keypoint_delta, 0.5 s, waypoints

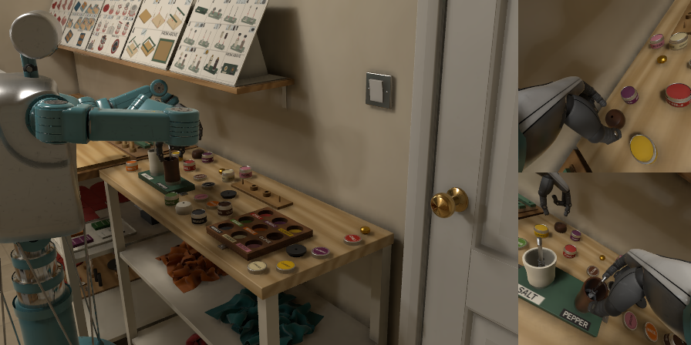R -309 538 1688, -13 97 20, 84 0 55, 35, tips 14 12 124, 15 80 125, 6 45 63. L -289 571 2013, 2 99 -15, -99 0 -14, 35, tips 14 -13 124, 15 -81 126, 6 -44 74. Base. Camera 656, -1 34 94, 100 4 0

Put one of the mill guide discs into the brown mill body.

R604495355489500489512501504t501491500i500510500m500498512 L500500500t500500500i500500500m500500500
